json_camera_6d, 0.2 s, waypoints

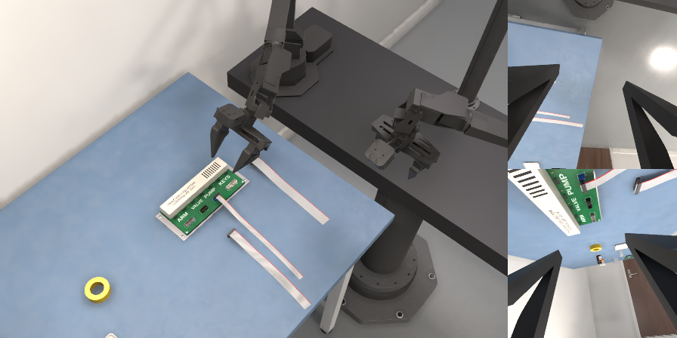R -70 -19 1332, -49 83 27, 75 56 -37, 66. L 320 -4 1248, 2 61 80, 67 58 -46, 66. Camera 1217, 0 -58 -82
{"right": {"position": [-0.070, -0.019, 1.332], "rotation": [0.454, -0.024, 0.891, 0.746, 0.557, -0.366], "gripper": 0.066}, "left": {"position": [0.320, -0.004, 1.248], "rotation": [0.738, -0.547, 0.395, 0.674, 0.579, -0.459], "gripper": 0.066}}

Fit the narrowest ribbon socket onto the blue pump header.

{"done": true}
